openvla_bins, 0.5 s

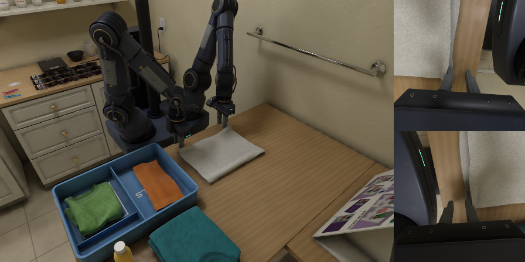R -77 51 1078, 0 80 61, 59 49 -64, 26. L 119 -37 1193, 0 80 61, -60 -48 64, 26. Base. Camera 733, 0 -79 -61

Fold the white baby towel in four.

128 125 126 128 138 135 67 129 120 118 128 120 123 73 128 128 128
